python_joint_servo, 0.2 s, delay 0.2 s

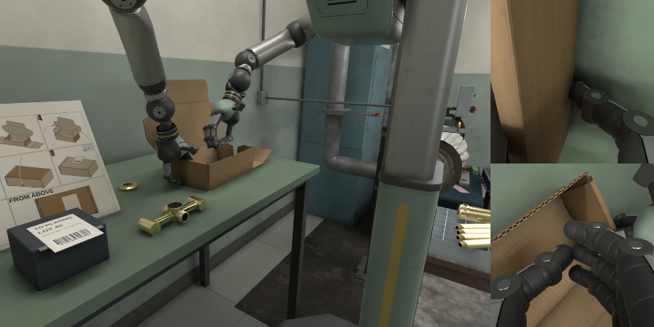R joints 71 29 -107 102 -34 -6 87, 434 53 128, -1 58 -81, 41 74 53, 0, tips 0 -8 144, 23 3 146, 0 7 148, -23 2 146. L joints 72 33 -116 84 -41 -1 50, 496 146 19, -1 -27 -96, -2 96 -27, 5, tips 0 5 142, 23 -18 146, 0 -18 146, -23 -18 146. Torso joints 887. Base. Camera -155 791 336, 52 -81 -28, -84 -55 2
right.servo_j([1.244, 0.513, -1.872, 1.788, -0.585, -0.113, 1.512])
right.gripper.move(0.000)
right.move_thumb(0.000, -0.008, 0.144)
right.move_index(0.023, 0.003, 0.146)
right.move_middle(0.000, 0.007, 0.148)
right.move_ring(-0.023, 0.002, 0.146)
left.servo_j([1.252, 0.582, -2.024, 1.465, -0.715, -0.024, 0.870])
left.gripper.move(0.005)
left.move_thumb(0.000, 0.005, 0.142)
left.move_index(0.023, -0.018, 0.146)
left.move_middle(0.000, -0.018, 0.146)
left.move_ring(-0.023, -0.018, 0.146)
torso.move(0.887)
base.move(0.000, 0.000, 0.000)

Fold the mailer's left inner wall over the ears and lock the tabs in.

right.move_thumb(0.000, -0.005, 0.143)
right.move_middle(0.000, 0.003, 0.146)
right.move_ring(-0.023, 0.003, 0.146)
left.servo_j([1.251, 0.586, -2.023, 1.465, -0.710, -0.020, 0.866])
left.gripper.move(0.000)
left.move_thumb(0.000, -0.002, 0.139)
left.move_index(0.023, -0.015, 0.145)
left.move_middle(0.000, -0.014, 0.145)
left.move_ring(-0.023, -0.014, 0.145)
